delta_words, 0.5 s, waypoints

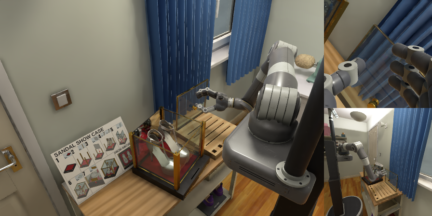R 192 832 1253, -94 7 32, 22 -60 77, 40, tips 0 -33 176, 30 30 178, 0 30 178, -30 30 178. Base. Camera 1814, -2 57 82, 100 4 0

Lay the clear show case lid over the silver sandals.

R right 30 down 87 away 29 tipnear 21 cw 20 tipleft 18 open 1t500500500i500499500m500499500r500500500 B500500500
